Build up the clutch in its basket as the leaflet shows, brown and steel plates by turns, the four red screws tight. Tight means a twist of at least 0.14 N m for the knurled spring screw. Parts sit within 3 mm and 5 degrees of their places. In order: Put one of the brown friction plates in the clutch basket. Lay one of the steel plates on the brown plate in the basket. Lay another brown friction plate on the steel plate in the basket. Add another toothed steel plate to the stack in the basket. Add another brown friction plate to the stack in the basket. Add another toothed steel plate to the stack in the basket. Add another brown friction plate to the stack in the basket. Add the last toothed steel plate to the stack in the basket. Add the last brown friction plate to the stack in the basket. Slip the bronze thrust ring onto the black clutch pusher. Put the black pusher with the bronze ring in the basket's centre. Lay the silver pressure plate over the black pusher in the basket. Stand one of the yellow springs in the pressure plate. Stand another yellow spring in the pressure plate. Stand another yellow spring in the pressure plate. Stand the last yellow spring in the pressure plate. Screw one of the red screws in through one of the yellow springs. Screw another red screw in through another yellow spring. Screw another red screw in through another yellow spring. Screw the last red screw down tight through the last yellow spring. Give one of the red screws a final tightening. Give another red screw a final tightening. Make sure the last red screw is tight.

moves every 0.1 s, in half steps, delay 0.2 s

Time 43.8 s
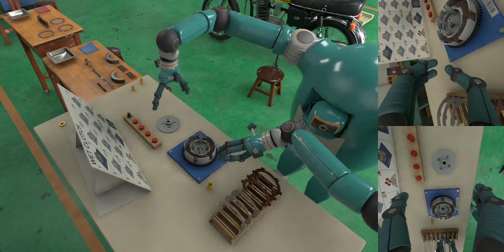C546 R485660442500600501575499566126t500425646i512574647m488574647e530611501 L532677382424565504564575516014t500516645i512485647m488485646e609632315

L503480395513462440500
L502482393513460440500
L502480396513462440500
L503482405514464445500
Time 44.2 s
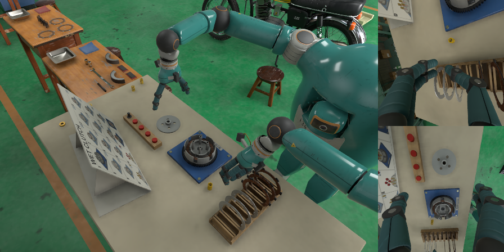C546 R485660442500600501575499566126t500425646i512574647m488574647e530611500 L534673360458591496581539544014t500516645i512485647m488485646e612619311

L504496432512470456500
L501512462510478470500
L500516483505488484500
hold
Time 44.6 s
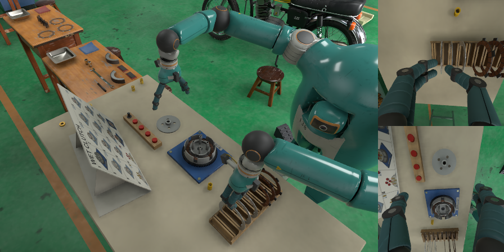C546 R485659442500600501575500566126t500425646i512574647m488574647e530611501 L536671343494600501576504565014t500516645i512485647m488485646e609616314

L500500500500500500500
hold
hold
L498520501
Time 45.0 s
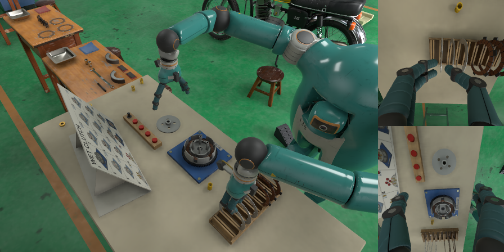C546 R485659442500600501575500566126t500425646i512574647m488574647e530611501 L536672341498600502574500567014t500516645i512485647m488485646e607617316

L498536501500498500500
L500542503
L500536500500500503500
L500522500
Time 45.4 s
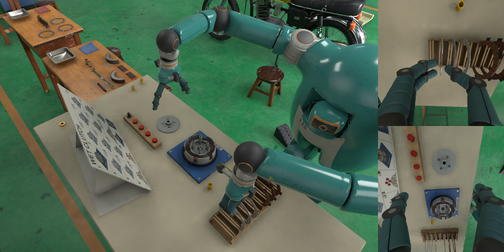C546 R485660442500600501575500566126t500425646i512574647m488574647e530611501 L535677341498600502574499568014t500516645i512485647m488485646e607619316

L500508500
hold
hold
hold
Lt500496500i500504500m500503500
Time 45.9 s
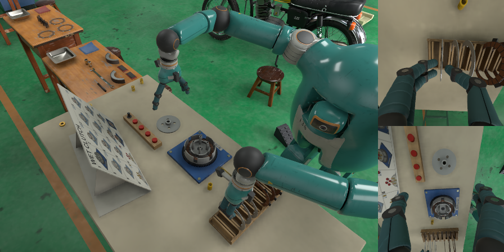C546 R485659442500600501575500566126t500425646i512574647m488574647e530611501 L535681342497600502574501568014t500516645i512485647m488485646e607622316

Lt500495500i500505500m500504500
Li500505500m500504500
Lt500495500i500505500m500504500
Lt500495500i500505500m500504500
Lt500495500i500505500m500504500
Lt500496500i500504500m500505500
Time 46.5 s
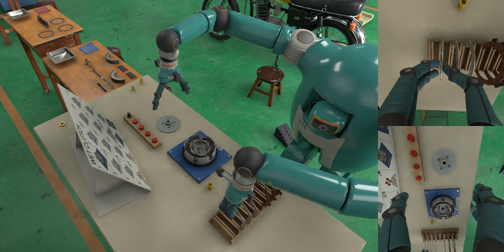C546 R485659442500600501575500566126t500425646i512574647m488574647e530611501 L535681342497600502574501568004t500511645i512490647m488489646e607622316

Lt500501500i500501499m500505500
Lt500489495i500510496m500507497
Lt500478487i500518491m500515492
L500498500t500470480i500523487m500520488
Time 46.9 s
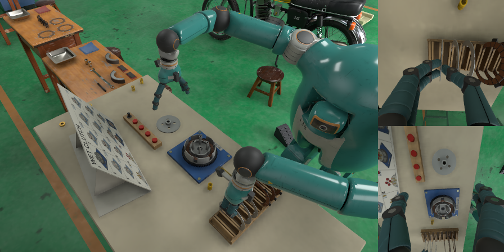C546 R485659442500600501575500566126t500425646i512574647m488574647e530611501 L535681342497600502574501568000t500509646i512493648m488493647e607622316

L500480500
L500460500t500472482i500523487m500520489e501472502
L500434503496504505500
L499418506491512512500
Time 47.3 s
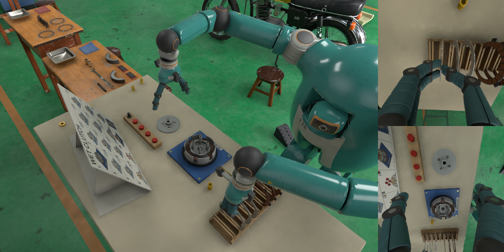C546 R485660442500600501575500566126t500425646i512574647m488574647e530611500 L535680341497600502574501568000t500506645i512494647m488494646e607621316

L500422520486522525500
L499440536482530539500
L494466559482534546500
L491492577486536548500
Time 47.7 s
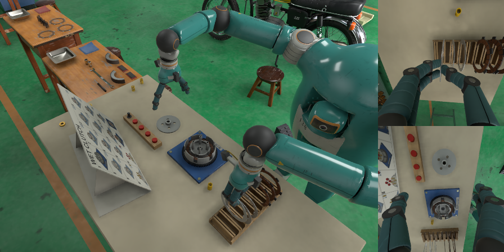C546 R485660442500600501575500566126t500425646i512574647m488574647e530610501 L535664343487599497579512561000t500506645i512494647m488494646e610612314

L489514591489534548500e505514494
L489526596492532549500e492524503
L490530600493532548500
L490532600495532546500
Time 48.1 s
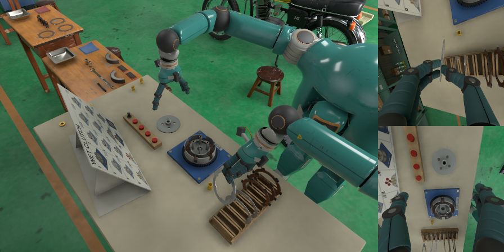C546 R485660442500600501575500566126t500425646i512574647m488574647e530610500 L532661358452588492580547537000t500506645i512494647m488494646e613612311

L487528600493532548500
L486530598493534548500
L488530597493534548500e477578530
L487530595494532549500e480582533
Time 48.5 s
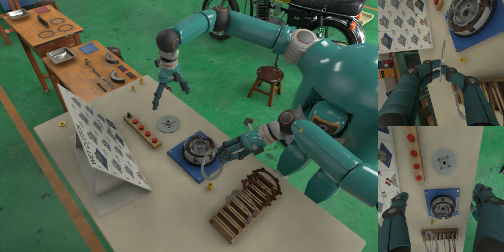C546 R485659442500600501575500566126t500425646i512574647m488574647e530610500 L529667380425566501565574516000t500506645i512494647m488494646e609622314

L487530590494530549500t500473483m500521488e488588534
L491534577496528545500e500588530
L494534549499524536500e514576515
L498536521501518524500
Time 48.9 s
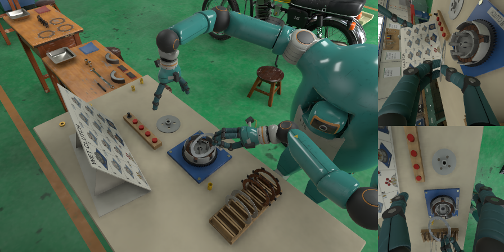C546 R485660442500600501575500566126t500425646i512574647m488574647e530611500 L526673400409537518538593499000t500506645i512494647m488494646e604640321

L498522504502510513500
hold
hold
L499502498
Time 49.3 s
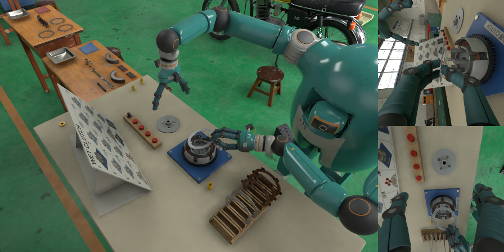C546 R485660442500600501575500566126t500425646i512574647m488574647e530611501 L525680407407520530519598495000t500506645i512494647m488494646e608653323

hold
hold
L500500500498500501500
hold
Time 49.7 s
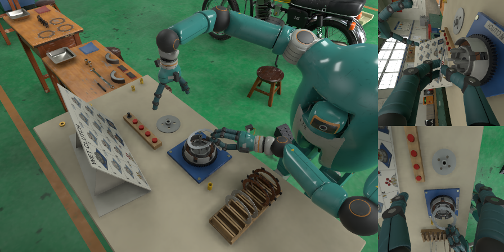C546 R485659442500600501575500566126t500425646i512574647m488574647e530611501 L525680407407519530519598495000t500506645i512494647m488494646e608653323

L500502500
L499514498501500502500
L497526500502502503500
L497530500502502503500
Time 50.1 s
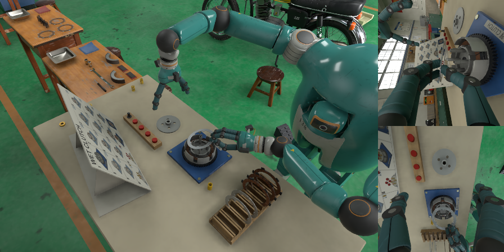C546 R485659442500600501575500566126t500425646i512574647m488574647e530611501 L524680407407519530518598495000t500506645i512494647m488494646e608653323

L499528498501502504500
L500526500e507516502
L500522500
L501512502
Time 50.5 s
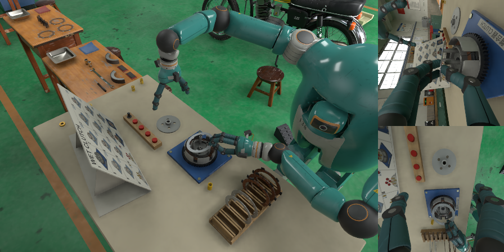C546 R485660442500600501575500566126t500425646i512574647m488574647e530611500 L524687407407516532516599496000t500506645i512494647m488494646e610659324

hold
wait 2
L499498498t500486493i500512495m500511495
Lt500499500i500501500m500501500
L500496500t500501500i500499500m500499500
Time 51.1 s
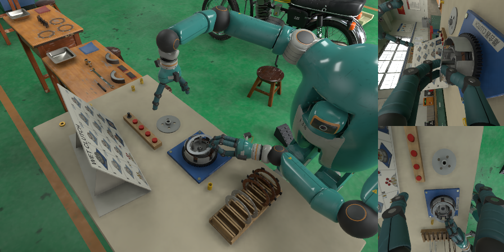C546 R485659442500600501575500566126t500425646i512574647m488574647e530611501 L524689407407516532516599496000t500506645i512494647m488494646e611661324

Lt500503500i500498500m500498500
L500496500t500503499i500497499m500497499
L497496500t500507499i500492499m500493499
L499494498t500507500i500493499m500494500
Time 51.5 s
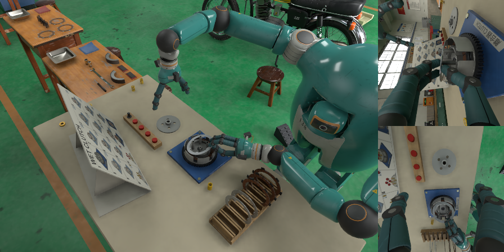C546 R485659442500600501575500566126t500425646i512574647m488574647e530611501 L524688407407516532516599496000t500509645i512492647m488492647e611660324

L502496499t500507501i500495500
L508496497t500505501
L515496496t500504501
L528496491t500501500
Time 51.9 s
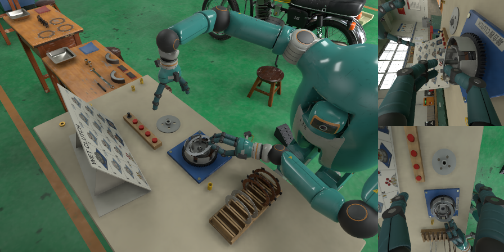C546 R485659442500600501575500566126t500425646i512574647m488574647e530611501 L524687407407516532516599496012t500515645i512485646m488486646e611660324

L540494483502498496500t500499500
L542484463505484474500t500498500e506460471
L540472443508470451500e487422470
L539466433510462437500e482402473
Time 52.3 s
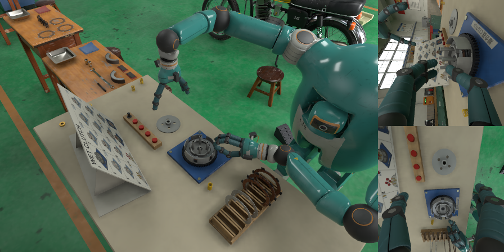C546 R485660442500600501575500566126t500425646i512574647m488574647e530611501 L530686405407517531517599496016t500518645i512485647m488486646e614660320

L541470429511460434500e486404478
L540466427509458433500e493412480
L542466426510458430500e501438484
L542464423511456429500
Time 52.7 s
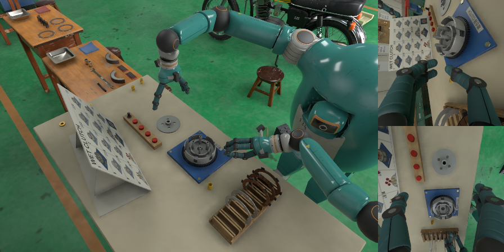C546 R485659442500600501575500566126t500425646i512574647m488574647e530610501 L539681391415552512553584513014t500516645i512485647m488485646e612642314

L543464420512454426500
L543462420512454426500
L541464424513456428500e504442495
L533476438513462438500e503460498
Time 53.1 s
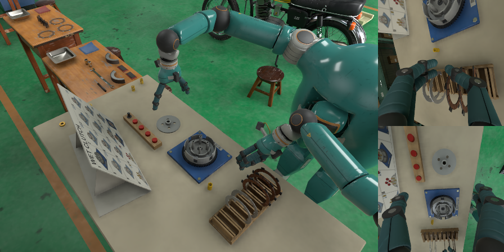C546 R485660442500600501575500566126t500425646i512574647m488574647e530611500 L549674375450587497579546541014t500516645i512485647m488485646e613629311

L518496461514470455500e498488501
L507510482511480474500
L501510494506492488500
L500500500500498497500
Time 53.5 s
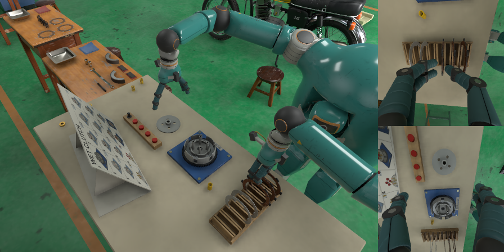C546 R485659442500600501575500566126t500425646i512574647m488574647e530610501 L557670362492600500576506564014t500516645i512485647m488485646e613621310

hold
hold
hold
L500520497
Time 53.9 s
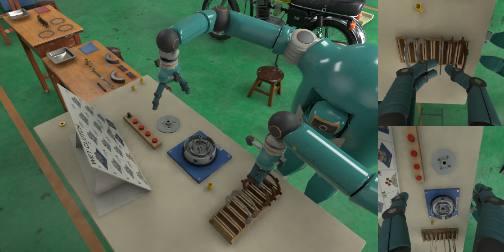C546 R485659442500600501575500566126t500425646i512574647m488574647e530610501 L558671362498600502574500567014t500516645i512485647m488485646e613622310

L503540498
L503546498
L500538500
L500524500
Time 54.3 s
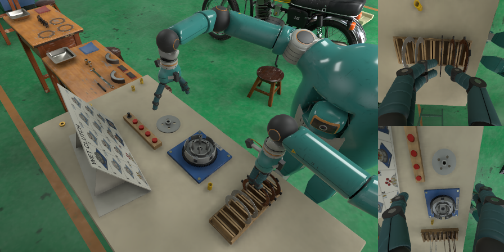C546 R485660442500600501575500566126t500425646i512574647m488574647e530611500 L558675361498600502574500567014t500516645i512485647m488485646e613624310

hold
L500500500
hold
Lt500496500i500504500m500503500
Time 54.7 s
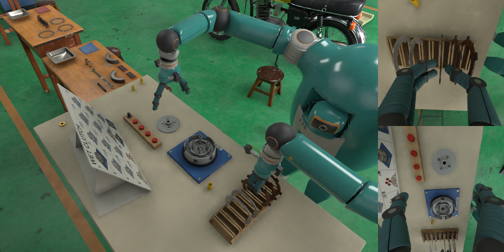C546 R485659442500600501575500566126t500425646i512574647m488574647e530611501 L558681361498600502574500568014t500516645i512485647m488485646e614627310

Lt500495500i500505500m500504500
Lt500495500i500505500m500504500
Lt500495500i500505500m500504500
Lt500495500i500505500m500504500
Lt500495500i500505500m500504500
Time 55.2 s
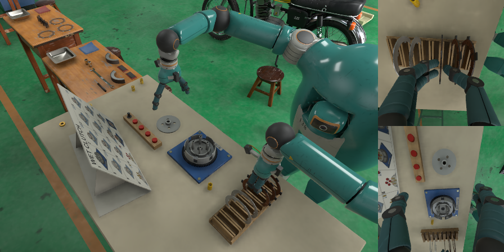C546 R485659442500600501575500566126t500425646i512574647m488574647e530611501 L558681361498600502574500568006t500512645i512489647m488488646e614627310

Lt500499500i500501500m500505500
Lt500495498i500505498m500503499
Lt500484491i500513493m500511494
Lt500473484i500521489m500519490
L500498500t500471481i500523487m500521488
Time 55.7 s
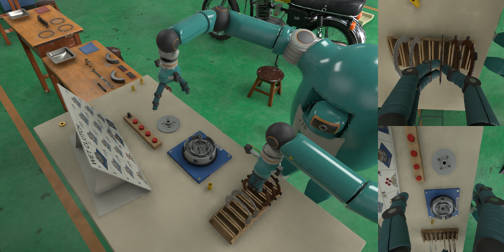C546 R485660442500600501575500566126t500425646i512574647m488574647e530611501 L558680361498600502574500568000t500508646i512493647m488492646e614627310

L500480500
L500458500
L498432501496506505500t500473483
L496416505491514514500
L492418519482528529500
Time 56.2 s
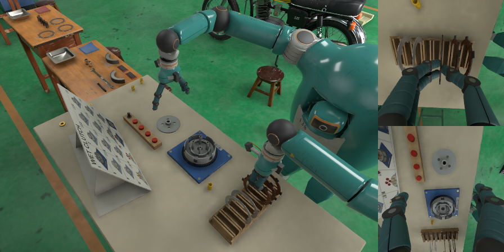C546 R485659442500600501575500566126t500425646i512574647m488574647e530611500 L558676361497600502574501567000t500507645i512493646m488493646e614625310

L482436536476538541500
L469464556474542549500
L457490572478542551500e473490528
L450510580483542550500e467508530
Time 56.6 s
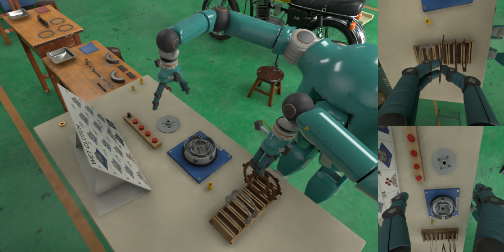C546 R485659442500600501575500566126t500425646i512574647m488574647e530611501 L556660365477597492582524551000t500507645i512493646m488493646e613615311

L448522584486542551500e467526530
L447534582491540552500e472546526
L446536581496540551500
L445546576498540551500
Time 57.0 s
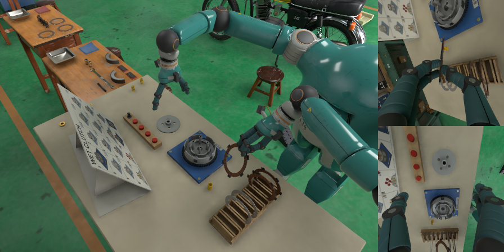C546 R485660442500600501575499566126t500425646i512574647m488574647e530611500 L544661381441580491578560520000t500506645i512493646m488493646e606617317

L445550574502540553500
L449552566504540552500e509598506
L456554558506538548500e518598504
L472552536506530538500e527588500
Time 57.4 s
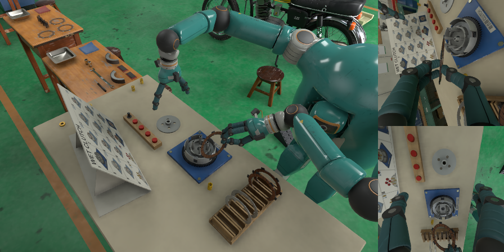C546 R485660442500600501575500566126t500425646i512574647m488574647e530611500 L531669398415552510552585499000t500506645i512493646m488493646e603632321

L489546516505522526500
L498530501504512515500
hold
hold
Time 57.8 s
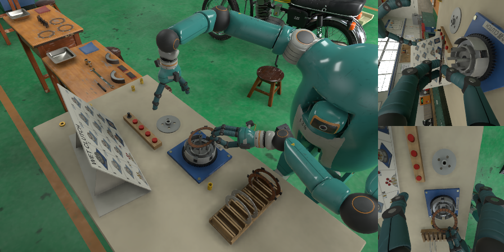C546 R485659442500600500575500566126t500425646i512574647m488574647e530610501 L525678407409526531525596493000t500506645i512493646m488493646e607649322

hold
hold
hold
L494514499501498502500
L493528500504498505500
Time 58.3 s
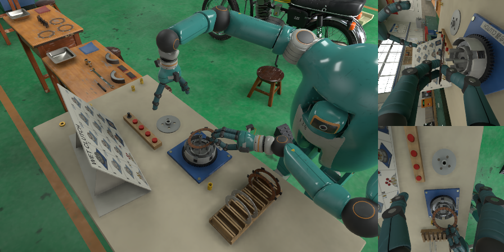C546 R485659442500600501575500566126t500425646i512574647m488574647e530610501 L525680407409524533523597493000t500506645i512493646m488493646e609652321

L496534501504498505500
L498530501
L498526501e505516506
L500522500e502510503
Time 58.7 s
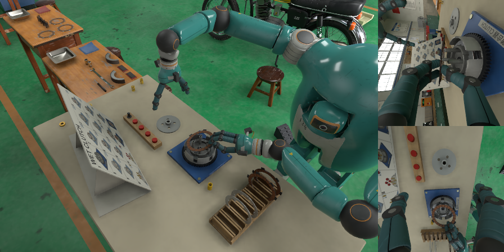C546 R485660442500600501575500566126t500425646i512574647m488574647e530611500 L524685406408521532521598495000t500506645i512493646m488493646e611658323

L500512500
hold
hold
L500500500
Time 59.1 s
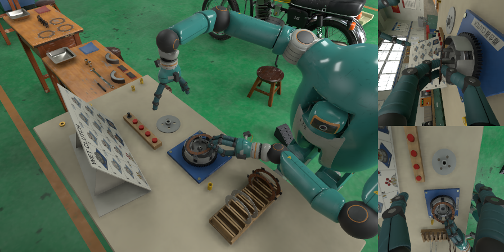C546 R485660442500600501575499566126t500425646i512574647m488574647e530611500 L524689406408521532521598495000t500506645i512493646m488493646e611661324

Lt500480488i500518491m500517491
Lt500493497i500506498m500506498
L500498500t500501500i500499500m500499500
Lt500502500i500498500m500498500
L498498501t500503500i500497500m500497500
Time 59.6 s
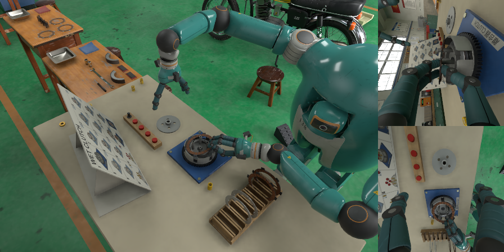C546 R485659442500600501575500566126t500425646i512574647m488574647e530611501 L524689406408521532521598495000t500507645i512493646m488492646e611661324

L498496501t500504499i500496499m500496499
Lt500508500i500495499m500494499
L499496498t500508501i500496500m500496500
L502496499t500508502
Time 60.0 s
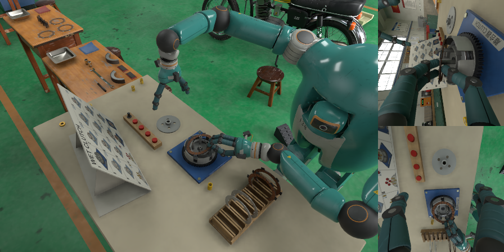C546 R485659442500600501575500566126t500425646i512574647m488574647e530611500 L524688407408521532521598495004t500510645i512489647m488489646e611660324

L508498497t500507502
L514498495t500506501
L527496490
L536490485500498497500e513488478
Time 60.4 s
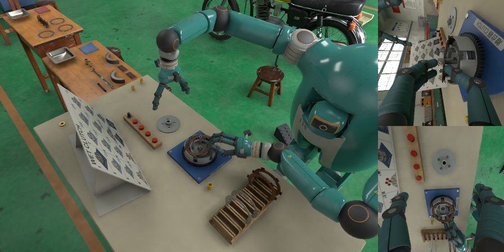C546 R485660442500600501575500566126t500425646i512574647m488574647e530611501 L524687406408521532521598495015t500517646i512486647m488485646e611660323

L528468474500484480500t500497500e481438484
L512448463499470458500t500496500e454398495
L510454440501462444500e466392491
L515472416507460440500e490404477
